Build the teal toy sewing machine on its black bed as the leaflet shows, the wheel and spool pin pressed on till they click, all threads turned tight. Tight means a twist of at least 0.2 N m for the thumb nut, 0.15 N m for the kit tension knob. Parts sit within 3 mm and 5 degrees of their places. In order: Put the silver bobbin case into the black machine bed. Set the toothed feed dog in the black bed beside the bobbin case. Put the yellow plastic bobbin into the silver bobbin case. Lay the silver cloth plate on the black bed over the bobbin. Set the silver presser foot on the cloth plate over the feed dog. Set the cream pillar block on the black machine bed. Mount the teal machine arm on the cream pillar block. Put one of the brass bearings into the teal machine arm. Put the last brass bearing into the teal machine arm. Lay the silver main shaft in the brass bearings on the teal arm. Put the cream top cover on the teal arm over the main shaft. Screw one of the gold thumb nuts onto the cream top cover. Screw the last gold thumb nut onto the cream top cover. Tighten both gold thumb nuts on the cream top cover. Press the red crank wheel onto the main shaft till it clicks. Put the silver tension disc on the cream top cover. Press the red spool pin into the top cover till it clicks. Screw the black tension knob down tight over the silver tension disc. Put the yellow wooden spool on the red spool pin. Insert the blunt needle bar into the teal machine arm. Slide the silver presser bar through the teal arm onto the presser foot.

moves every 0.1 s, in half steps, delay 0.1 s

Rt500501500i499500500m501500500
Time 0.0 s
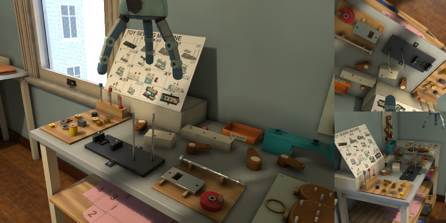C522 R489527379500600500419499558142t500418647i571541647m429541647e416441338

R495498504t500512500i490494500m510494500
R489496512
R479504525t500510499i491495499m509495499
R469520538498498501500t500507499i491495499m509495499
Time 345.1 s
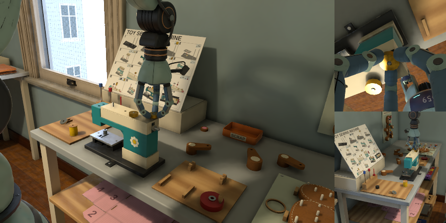C522 R494568417500600500488500401019t500483645i515505645m484510646e453447365

R495502494500514500500t501524486i467504482
Rt501524486m521471479
Rt501524486i466504481m522471478
Rt501524486
R495500494498506501500t501524486
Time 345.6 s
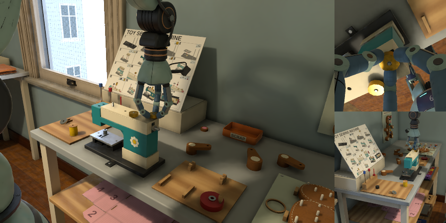C522 R494568417500600501484501401019t500483645i515505645m484509646e453447365

R495500494498514501500t501524485
R495502494500520500500t501524486
R495502494500524500500t501524486m521470478
R495500494500524500500t501525485m522470477
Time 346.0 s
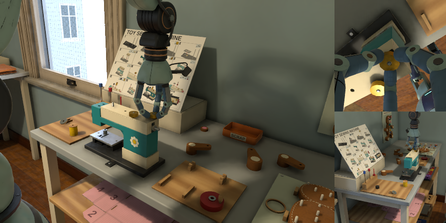C522 R494568416500600501473500404019t500481646i510512644m484508646e453447365

R496500495500518500500t501526485i473495483m522471477
Ri499481495m530492480
R500502487t500498502i529504517m491516510
Rt500497503i526506517
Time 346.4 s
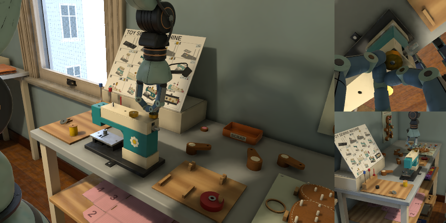C522 R493568417500600501466501406009t500485645i494504635m491489638e453447365

Rt500491502i524511511m487517509
R501506492t500489500i528512510m484520506
R503508497t500481501i511499505m506512501
R504506502t500457501i512502505m506505498
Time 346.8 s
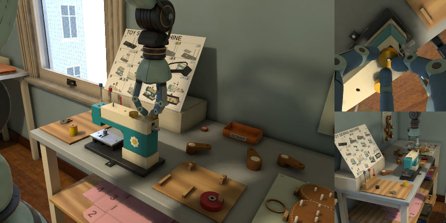C522 R493567416500600501466501406026t500470648i506508640m478509646e453447364

R503506503t500497501i520507508m499505500
R503504503t500517497i524509509m493504501
R503502500i527510509
R503500497i528509509
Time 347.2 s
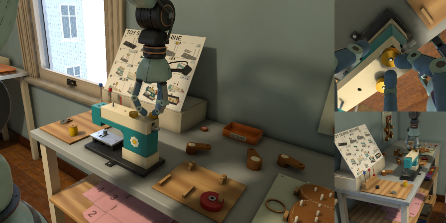C522 R493566417500600501466501406031t500471648i512510642m478513646e453447364

R503496497i527508507
R502490499i503500501
R500486500i491497498
R498486501i488496498
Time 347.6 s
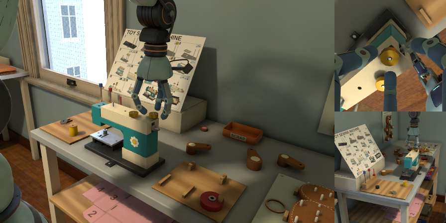C522 R494564417500600501466500406042t500474647i531516649m477513646e452446363

R500490500i492497498
R500494500
hold
hold
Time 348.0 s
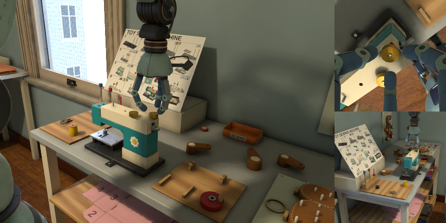C522 R494563417500600501466500406037t500474647i523513647m477513646e452446363

hold
R500494500500482500500
R497488500500462500500
R492486499500438500500
R484488500499420498500
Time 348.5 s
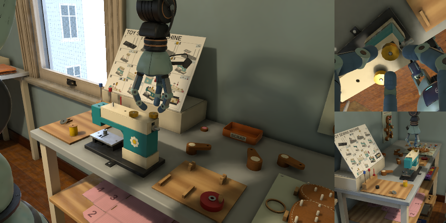C522 R493561417500600501485501401037t500474647i523513647m477513646e451445362

R474492501499410498500
R469496500498408501500
R467498501498406501500
R467500501500406500500
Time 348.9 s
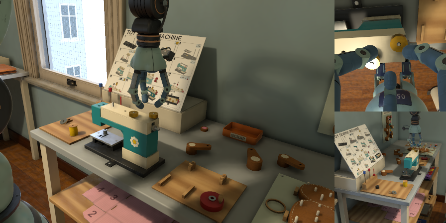C522 R487560417500600500557500418037t500474647i523513647m477513646e448444360

R469502500501406502500
R472504500501410502500
R477508501500412500500
R484514503500416500500
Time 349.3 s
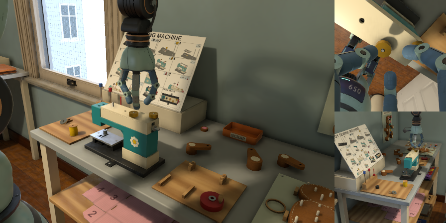C522 R481560417500600500594500465037t500474647i523513647m477513646e446443359

R493518501498436501500
R497516500498460501500
R500510500500480500500
hold
